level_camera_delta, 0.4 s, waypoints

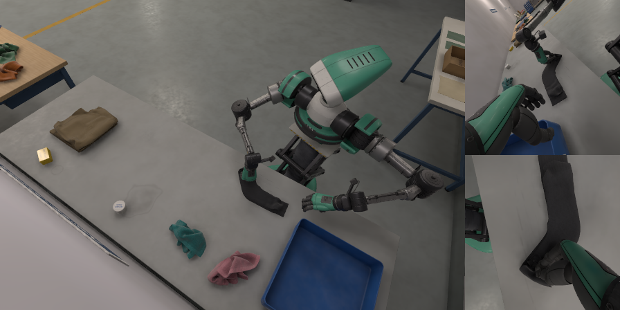R 145 1125 674, -13 72 68, 15 69 -70, 0, tips 15 41 125, 21 49 125, 4 51 127, -12 47 122, -27 49 109. L 414 988 412, -1 100 -1, 90 0 -43, 52, tips 15 -13 124, 21 -81 125, 4 -81 125, -13 -81 121, -27 -83 109. Base. Camera 1161, 4 82 57, 100 -5 0

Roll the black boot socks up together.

R501501494481500497500t500496499i500505500m500504499r500509500l500509500 L500500500500500500499t500500500i500500500m500499500r500501500l500500500 B500500500
